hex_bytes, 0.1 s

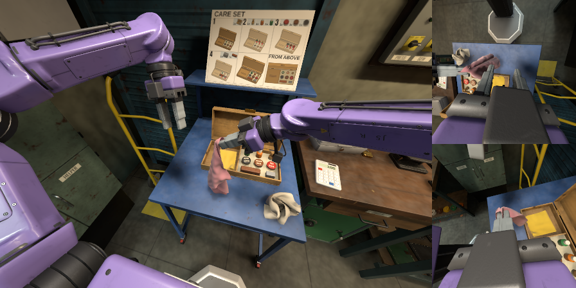R 24 307 323, -77 59 25, 31 0 95, 2. L -122 249 343, 12 93 -35, -90 26 36, 43. Base. Camera 1412, 0 69 72, 100 0 0

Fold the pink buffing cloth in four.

8088007D080F7947FEFCD8058548018718237718AB800800800
